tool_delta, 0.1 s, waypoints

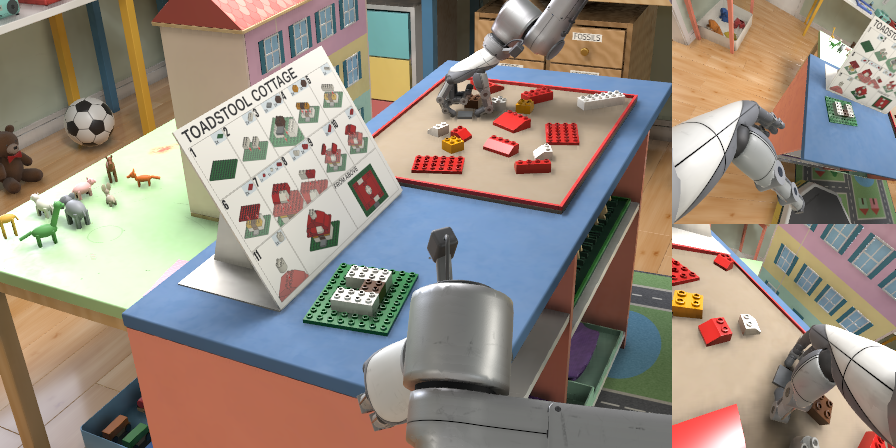R 233 705 1757, -1 100 -5, -98 0 18, 22, tips 15 24 122, 17 78 123, 7 47 80, -11 43 72. L 69 540 682, 49 57 66, 84 -50 -19, 104, tips 9 10 133, 25 -112 135, 6 -113 135, -11 -113 131. Base. Camera 716, -3 48 88, 100 7 0

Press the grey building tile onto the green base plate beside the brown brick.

R500500497500500501498t500502500i500499501m500500500r500500500 L500499500500500500500 B500500500
